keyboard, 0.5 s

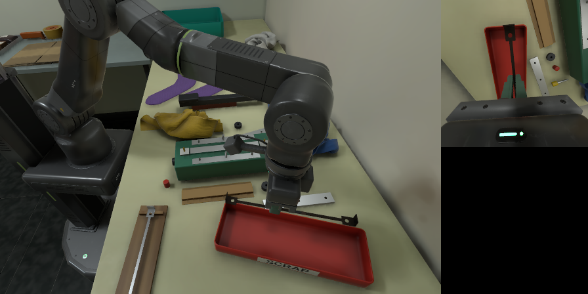R 92 411 245, 0 100 0, 22 0 98, 5. Base. Camera 529, -3 71 71, 100 4 0

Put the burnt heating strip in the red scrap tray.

> d11 f86 s17 e1
